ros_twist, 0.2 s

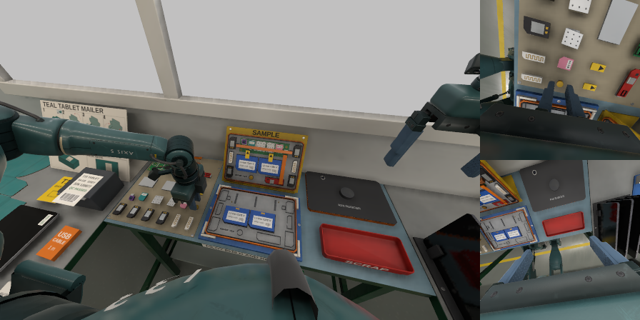R 386 -255 1058, 0 0 -100, 0 -100 0, 110. L 386 220 790, 0 1 -100, 100 0 0, 22. Base. Head 12 43. Camera 110 17 1268, 71 15 -69, 21 -98 0

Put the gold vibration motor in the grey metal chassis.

right_twist: {linear: {x: 0.000, y: 0.000, z: 0.000}, angular: {x: 0.00, y: 0.00, z: 0.00}}
right_gripper: {position: 0.110}
left_twist: {linear: {x: -0.001, y: 0.000, z: -0.021}, angular: {x: 0.00, y: 0.00, z: 0.00}}
left_gripper: {position: 0.022}
cmd_vel: {linear: {x: 0.000, y: 0.000}, angular: {z: 0.00}}
head: {pan: 0.00, tilt: 0.00}
